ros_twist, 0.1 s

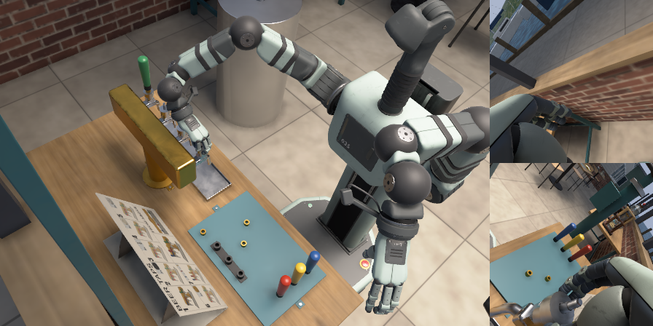R 466 -310 253, -1 9 -100, -14 99 9, 31, tips 13 15 105, 20 58 106, 5 58 106, -8 34 55. L 498 302 542, 1 0 -100, -66 -75 -1, 81, tips 13 10 103, 18 -89 104, 3 -89 105, -11 -90 102. Base. Camera 862 337 1237, -39 -43 -81, -80 60 7

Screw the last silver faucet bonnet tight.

right_twist: {linear: {x: 0.000, y: 0.000, z: 0.000}, angular: {x: 0.01, y: 0.03, z: -0.19}}
right_gripper: {position: 0.014}
right_thumb: {thumb_x: 0.004, thumb_y: 0.056, thumb_z: -0.016}
right_index: {index_x: -0.008, index_y: -0.022, index_z: -0.008}
right_middle: {middle_x: 0.000, middle_y: -0.023, middle_z: -0.010}
right_ring: {ring_x: 0.000, ring_y: 0.004, ring_z: -0.017}
left_twist: {linear: {x: 0.000, y: 0.000, z: 0.000}, angular: {x: 0.00, y: 0.00, z: 0.00}}
left_gripper: {position: 0.081}
left_thumb: {thumb_x: 0.000, thumb_y: 0.000, thumb_z: 0.000}
left_index: {index_x: 0.000, index_y: 0.000, index_z: 0.000}
left_middle: {middle_x: 0.000, middle_y: 0.000, middle_z: 0.000}
left_ring: {ring_x: 0.000, ring_y: 0.000, ring_z: 0.000}
cmd_vel: {linear: {x: 0.000, y: 0.000}, angular: {z: 0.00}}
